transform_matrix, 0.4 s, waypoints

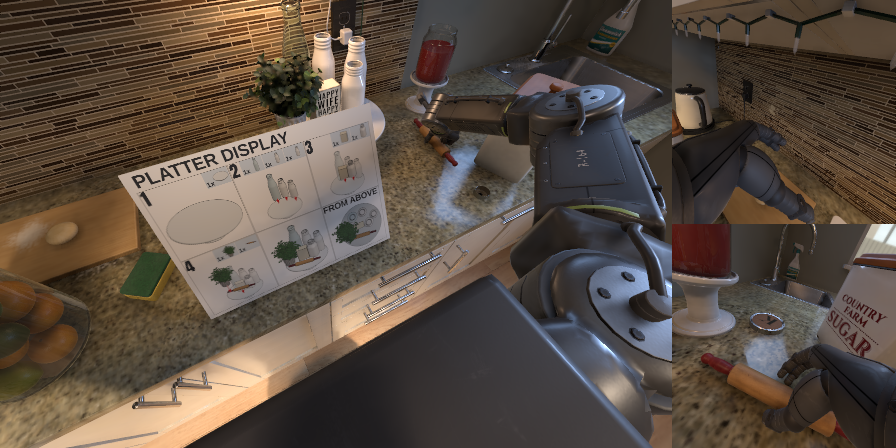R 575 -612 22, 40 -4 -91, -11 -99 0, 40, tips 13 12 105, 20 66 106, 5 64 105, -8 34 56, -18 33 50. L 601 294 317, 66 -41 -62, -54 -84 -2, 76, tips 12 5 105, 20 -83 106, 5 -84 105, -9 -34 55, -18 -33 49. Base. Head -27 55. Camera 118 -33 530, 50 -26 -82, -45 -89 0
right matrix: 0.908 -0.112 0.403 0.575 -0.103 -0.994 -0.044 -0.612 0.405 -0.002 -0.914 0.022; gripper: 0.040; thumb: 0.013 0.012 0.105; index: 0.020 0.066 0.106; middle: 0.005 0.064 0.105; ring: -0.008 0.034 0.056; little: -0.018 0.033 0.050
left matrix: 0.514 -0.543 0.664 0.601 -0.356 -0.839 -0.411 0.294 0.780 -0.025 -0.625 0.317; gripper: 0.076; thumb: 0.012 0.005 0.105; index: 0.020 -0.083 0.106; middle: 0.005 -0.084 0.105; ring: -0.009 -0.034 0.055; little: -0.018 -0.033 0.049
base: 0.000 0.000 0.000
head: -0.471 0.967

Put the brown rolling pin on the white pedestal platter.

right matrix: 0.908 -0.112 0.403 0.577 -0.102 -0.994 -0.046 -0.612 0.406 0.000 -0.914 0.018; gripper: 0.027; thumb: 0.012 0.018 0.105; index: 0.020 0.057 0.106; middle: 0.005 0.056 0.105; ring: -0.008 0.035 0.055
left matrix: 0.515 -0.543 0.663 0.601 -0.355 -0.839 -0.412 0.294 0.780 -0.024 -0.625 0.317
